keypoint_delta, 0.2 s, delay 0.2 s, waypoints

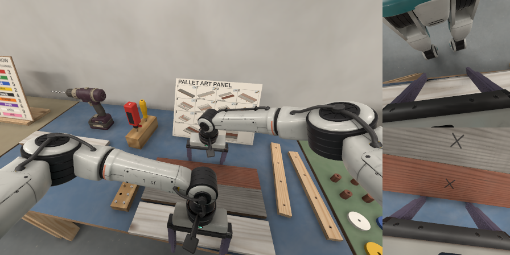R 64 556 429, 2 99 14, -99 0 14, 128. L 17 556 110, -3 97 -24, -99 1 14, 128. Base. Head 0 40. Camera 572, 0 64 77, 100 0 0

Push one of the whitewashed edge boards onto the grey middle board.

R498500496501500502501500502 L501500505500500503500500503 B500500500 E500500
